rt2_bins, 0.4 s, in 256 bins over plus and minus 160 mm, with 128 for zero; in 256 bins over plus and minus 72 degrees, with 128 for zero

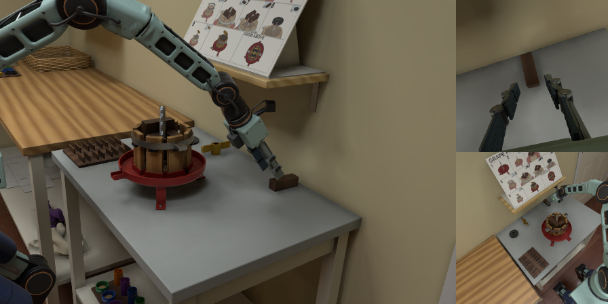R 724 -252 74, 58 0 -82, 0 -100 0, 53. Base. Camera 19 -1106 550, 51 77 -37, 84 -54 5

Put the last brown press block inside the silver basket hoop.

0 135 129 118 128 128 128 157 128 128 128
